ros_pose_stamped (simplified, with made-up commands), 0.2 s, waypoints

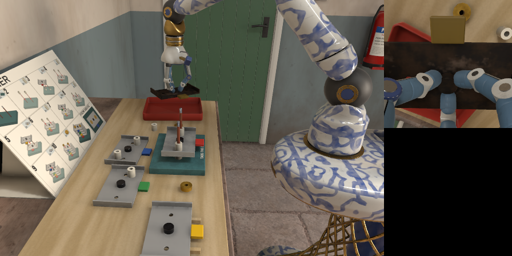R 532 -244 138, 0 1 -100, 100 5 0, 16, tips 0 -16 147, 13 8 146, -14 8 147. Base. Camera 440 758 487, 3 -89 -45, -100 -4 2
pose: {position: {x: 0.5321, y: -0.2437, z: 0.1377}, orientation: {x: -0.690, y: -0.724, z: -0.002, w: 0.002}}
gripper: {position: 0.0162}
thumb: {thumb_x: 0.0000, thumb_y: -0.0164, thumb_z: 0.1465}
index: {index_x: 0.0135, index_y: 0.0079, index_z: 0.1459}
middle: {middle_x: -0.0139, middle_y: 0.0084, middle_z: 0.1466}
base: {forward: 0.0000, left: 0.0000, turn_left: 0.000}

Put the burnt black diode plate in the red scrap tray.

pose: {position: {x: 0.5391, y: -0.2921, z: 0.1125}, orientation: {x: -0.762, y: -0.648, z: -0.001, w: -0.002}}
gripper: {position: 0.0014}
thumb: {thumb_x: 0.0000, thumb_y: -0.0019, thumb_z: 0.1396}
index: {index_x: -0.0022, index_y: -0.0012, index_z: 0.1360}
middle: {middle_x: 0.0040, middle_y: -0.0026, middle_z: 0.1363}
base: {forward: 0.0001, left: 0.0000, turn_left: 0.000}
